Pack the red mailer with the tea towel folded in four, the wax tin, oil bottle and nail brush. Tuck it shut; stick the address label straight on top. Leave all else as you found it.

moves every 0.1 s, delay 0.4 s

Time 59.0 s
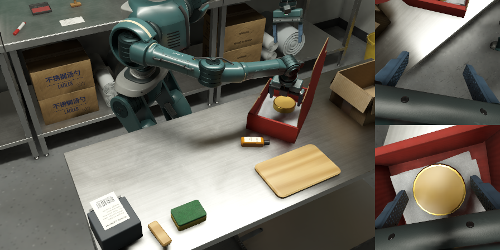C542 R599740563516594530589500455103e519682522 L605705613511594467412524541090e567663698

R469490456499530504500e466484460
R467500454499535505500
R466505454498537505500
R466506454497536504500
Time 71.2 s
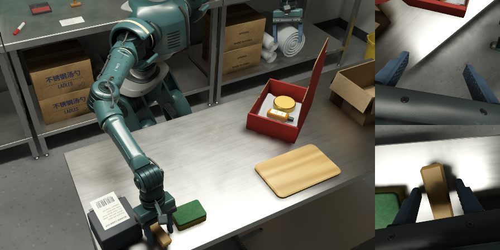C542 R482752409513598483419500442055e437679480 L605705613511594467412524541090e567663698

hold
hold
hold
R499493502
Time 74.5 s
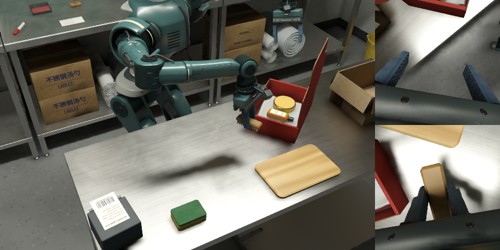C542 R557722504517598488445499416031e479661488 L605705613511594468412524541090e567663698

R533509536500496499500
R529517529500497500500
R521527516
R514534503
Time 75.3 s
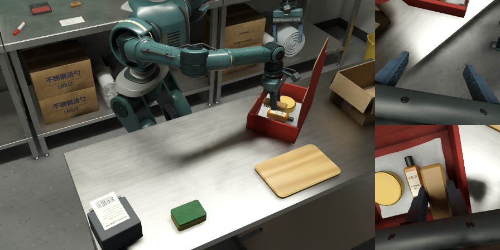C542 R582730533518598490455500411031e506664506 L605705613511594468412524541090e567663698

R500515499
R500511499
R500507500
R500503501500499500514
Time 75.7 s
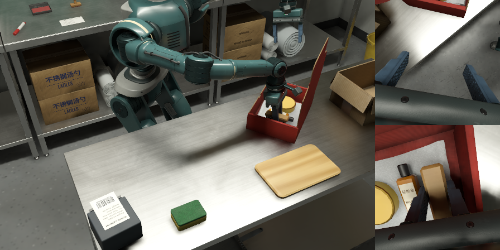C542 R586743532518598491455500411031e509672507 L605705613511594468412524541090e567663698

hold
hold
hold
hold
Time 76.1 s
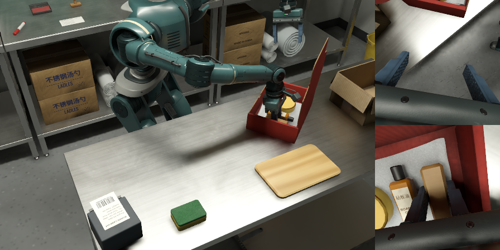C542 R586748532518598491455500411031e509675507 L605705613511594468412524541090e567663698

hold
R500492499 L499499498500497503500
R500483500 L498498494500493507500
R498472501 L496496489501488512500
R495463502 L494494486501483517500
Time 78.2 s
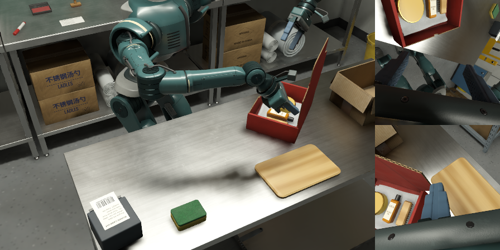C542 R589703494574567505506501400000e474669484 L597693585455573448451431446090e576661673

L524484489501477522500
L526484489501477522500
L526484489501477522500
L526484490501477522500
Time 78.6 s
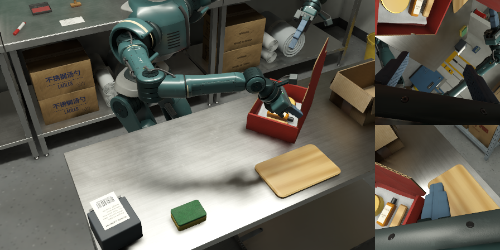C542 R591703491576564507509500400000e474671484 L602687578453558433497423436090e577662670

L525484491501478522500
L524486491501480520500
L518490493501485514500
L511494496500490509500
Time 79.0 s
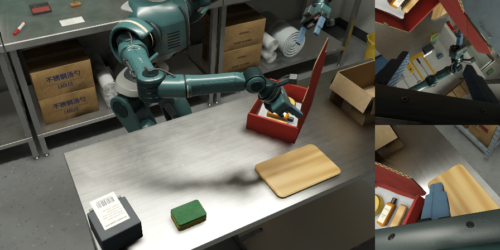C542 R591703491576564507509500400000e474671484 L613680574462544419542430442090e577663667

L505497499
hold
L500500500500500500500
hold
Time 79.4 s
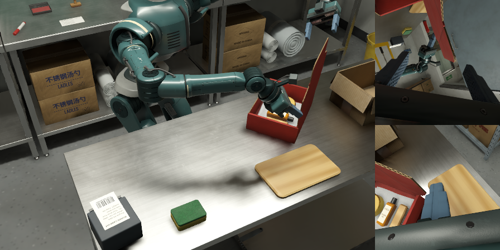C542 R591703491576564507509500400000e474671484 L622674570475536410574447458090e577662666

L500500499
L499502495
L497505488e500498493
L494509477
L492511468500500500460
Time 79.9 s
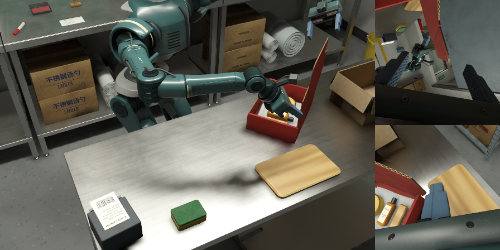C542 R591703491576564507509500400000e474671484 L623673570477535409578450461090e577662666

L490513469500499500460
L489511475500499500460
L488508488500500500460
L486505498500500499460
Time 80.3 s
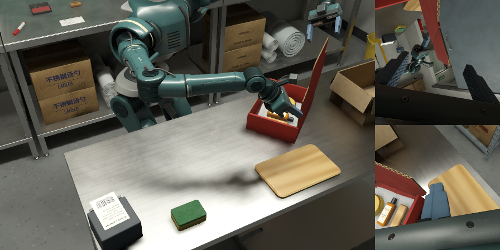C542 R591703491576564507509500400000e474671484 L622675565477535409577450461090e578662663

L485504505500500499460
L485503508499500499460
L486503508499500499460
L485503508500500499465
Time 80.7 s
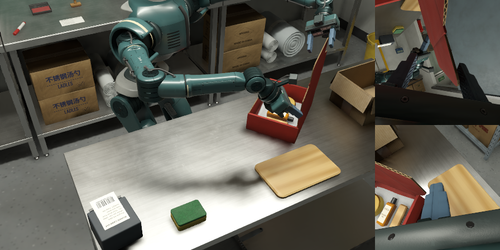C542 R591703491576564507509500400000e474671484 L618680554477535409578450461062e578664658

L485503508
L485502508
L485502507499500500500
L485502507499500499500
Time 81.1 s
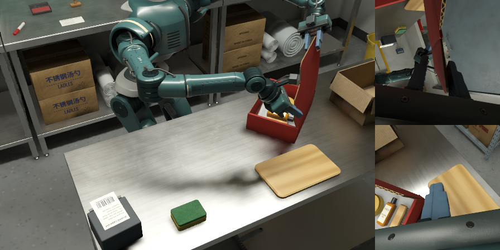C542 R591703491576564507509500400000e474671484 L611681557478535409577448462021e577663668

L487502507
L489501506499500499500
L494501503
L497501501499501499500
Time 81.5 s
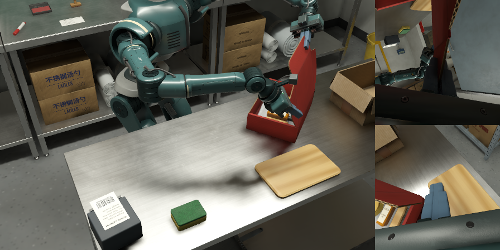C542 R591703491576564507509500400000e474671484 L605682560479535409577448462003e576663673

L497502501497501495500
L495503503494500489500
L492505505491500483500
L490507505489500480500
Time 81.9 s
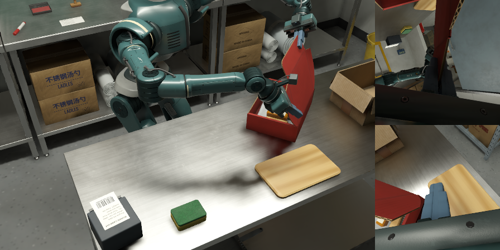C542 R591703491576564507509500400000e474671484 L601683562479535409576447463002e575662678

L490508505488501478500
L491508505488501478500
L492508504488500478500
L493508504488500478500
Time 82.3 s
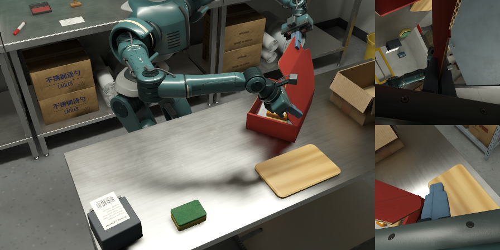C542 R591703491576564507509500400000e474671484 L599685563484531406568435466002e575665682

L494508503488501477500
L496507502488501477500
L497507501488501478500
L499507500487500478500
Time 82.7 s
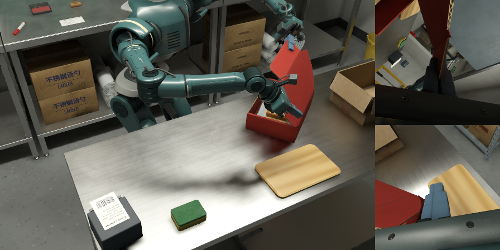C542 R591703491576564507509500400000e474671484 L595688565492520402544413478002e573675689

L499507500487500478500
L500506500488500478500
L501506499488500478500
L502507499487500477500
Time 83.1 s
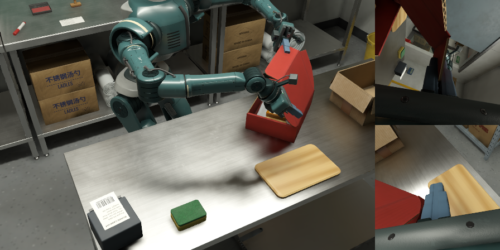C542 R591703491576564507509500400000e474671484 L593692566496507400514401492002e572689692

L502507499487500477500e488538486
L503506498488500478500
L505504498488500478500
L506505497488500478500
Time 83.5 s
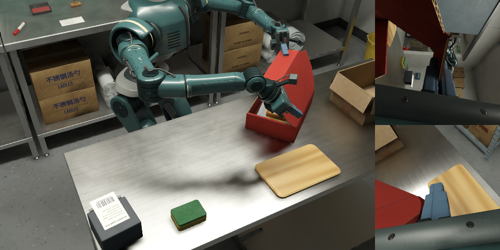C542 R591703491576564507509500400000e474671484 L593695566495493400482402508002e568706690

L506504497487499477500
L506504496488499478500
L506503497490499482500
L504502497492500486500
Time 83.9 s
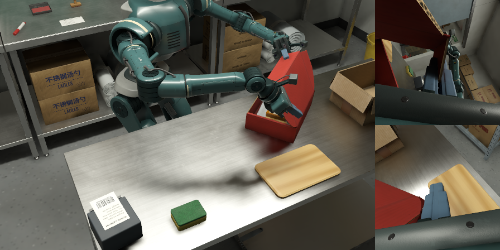C542 R591703491576564507509500400000e474671484 L595698565490479403453415523002e564720684

L502501498495500491500
hold
hold
hold
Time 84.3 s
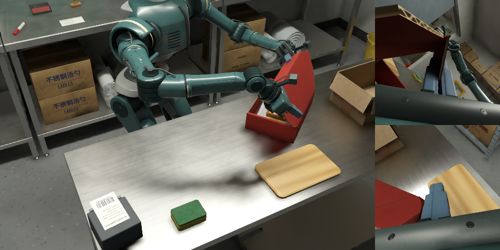C542 R591703491576564507509500400000e474671484 L597700564482469407430437535002e561727674

hold
hold
L499499499
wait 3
L501496499503500506540
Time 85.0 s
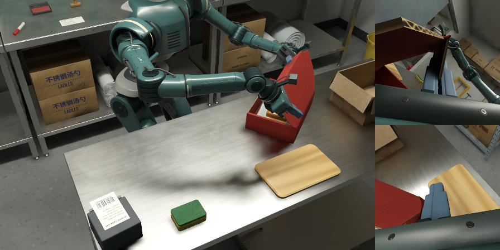C542 R591703491576564507509500400000e474671484 L598700564479467408426444537002e561728671

L503493498506500513540
L505490497509500518540
L507491497512500522538
L507490497513500525500
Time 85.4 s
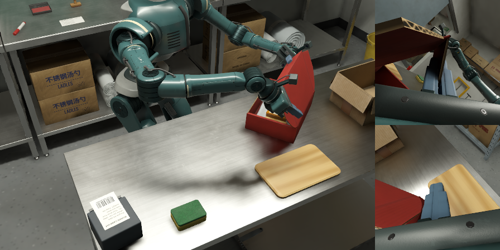C542 R591703491576564507509500400000e474671484 L598700563481467407428440536003e561728672

L507489497513500525500
L506490500512500522500
L506491507511500520500
L508494523509500518500
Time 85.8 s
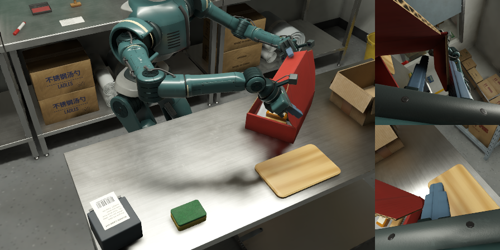C542 R591703491576564507509500400000e474671484 L600696562488476404447420527035e564722676

L511496538509500513490
L516501544512500503500
L520506541516499492500
L524512532519499481500
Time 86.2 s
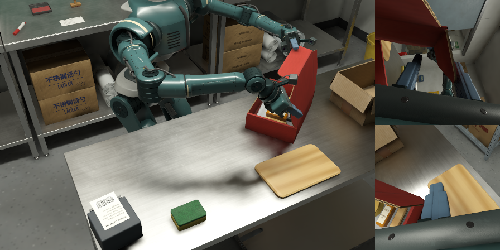C542 R591703491576564507509500400000e474671484 L603691564494489401475404512050e570709682

L526515523521500475500
L527516518521501472500
L527516515521501472500
L529516511521500472500
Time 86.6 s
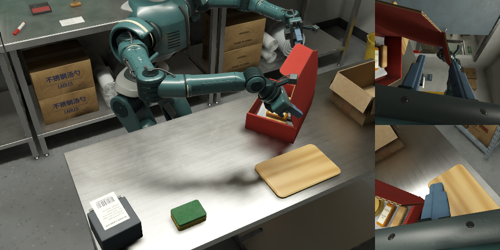C542 R591703491576564507509500400000e474671484 L610693581496508400475404493040e568697696

L531515506521500472500
L532514502521500472500
L533513498521500472500e510483481
L532512497520500473500
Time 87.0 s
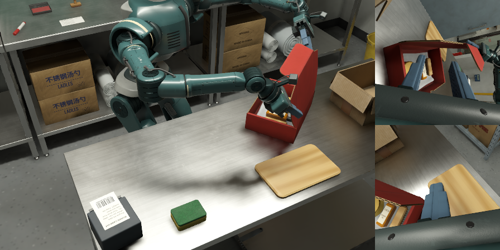C542 R591703491576564507509500400000e474671484 L621699589505538408440427466040e569688696

L530511497518500475500
L523508498514500481500
L515504499509500488500
L506502500
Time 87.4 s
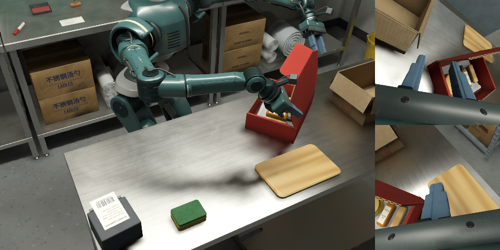C542 R591703491576564507509500400000e474671484 L635705590525559423419470450040e573682690

hold
L500500500500499500500
hold
hold
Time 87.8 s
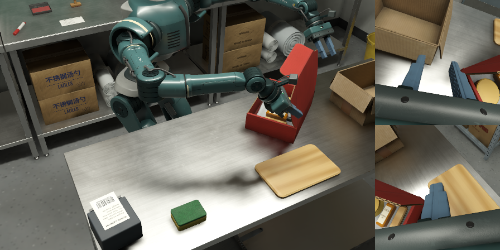C542 R591703491576564507509500400000e474670484 L643708589540564434415499448040e575679684

R501503507 L497504494500501500500
R501505514 L495507488
R501506517 L493509485500501500500
R499505515 L492507487500501500500
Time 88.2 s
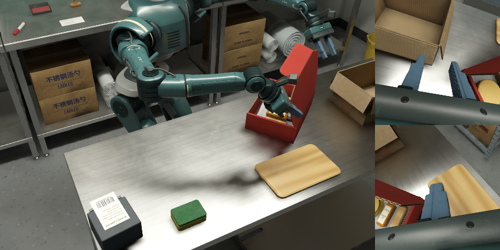C542 R591703491576564507509500400000e474670484 L643708589540564435415500447040e576679684

R496505513500501500500 L490505493500501500500
R494503510 L489503499
R493502509 L489503502
R492502509500501499500 L489502502500499500500
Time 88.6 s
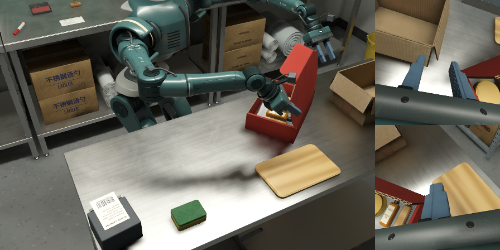C542 R591705496576564507509500400000e474670484 L641711584539564434414500448040e576679682

R491503510500504499500 L487503502500495500500
R490503511500508500500e496493500 L485504503500492500500
R490504513500511500500 L482505503500490500500e498495506
R491504515500512500500 L482505502500488501500
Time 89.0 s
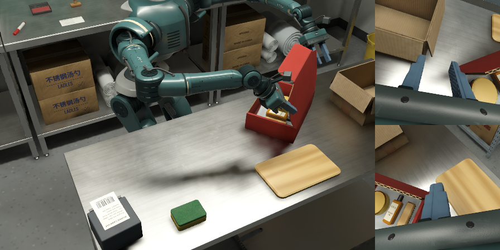C542 R588706500576565506507500400000e473670483 L637712584540564434414500449040e576680683

R493504516500512500500 L481504499500488501500
R496503517500512500500 L482504497500488500500
R497503517500511500500 L483504496500489500500
R498503518500509500500 L483504494500490500500
